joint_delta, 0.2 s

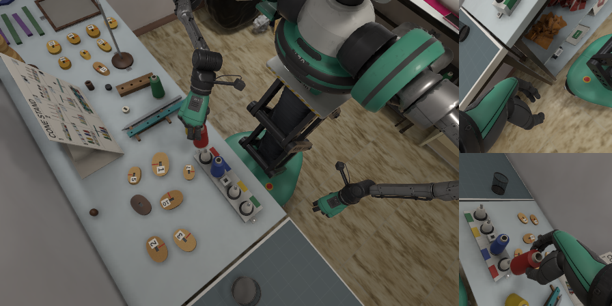R joints 59 53 -69 129 46 -70 44, 405 -71 985, -1 -1 -100, 86 51 -1, 34, tips 15 20 124, 24 69 126, 7 67 125, -10 43 56, -22 42 51. L joints -35 93 -41 120 164 23 -87, 118 364 716, -33 8 -94, -91 24 33, 30, tips 15 -24 124, 24 -69 125, 7 -69 126, -10 -40 66, -22 -39 59. Torso joints 329. Base. Camera 617 266 1698, -31 -28 -91, -78 62 7

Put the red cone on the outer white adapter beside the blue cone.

R496465490497471478528486t502518496i499489498m500491497r500500500l501499501 L500500500500500501500501t500500500i500500500m500500500r500500500l500500500 B500500500
